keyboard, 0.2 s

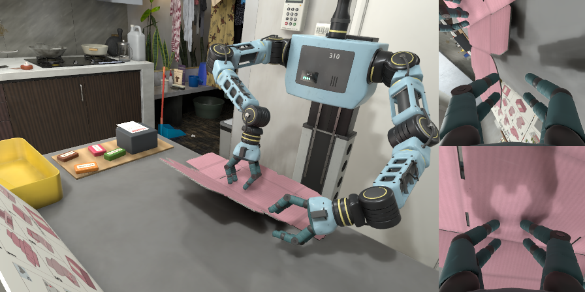R 108 493 835, -14 97 -21, 87 2 -49, 30, tips 19 -26 129, 19 20 128, -19 27 131, -19 -27 131. L 179 442 575, -81 49 33, 16 71 -68, 40, tips 19 28 131, 19 -28 131, -19 -28 131, -19 28 131. Base. Camera 1334, 3 40 91, 100 -8 0

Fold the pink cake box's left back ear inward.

R> z8 L> d7 f9 w16 k1 e1 j1
